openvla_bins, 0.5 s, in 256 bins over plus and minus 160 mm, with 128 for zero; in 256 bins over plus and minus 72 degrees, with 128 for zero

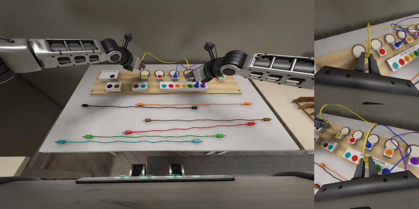R 157 -146 526, -41 -7 91, 82 -47 33, 12. L -83 -210 571, 40 -7 91, 82 47 -33, 12. Base. Head -1 55. Camera 465, 0 -57 -82

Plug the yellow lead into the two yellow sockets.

128 142 146 128 128 128 0 128 141 146 128 128 128 0 128 128 128 128 128
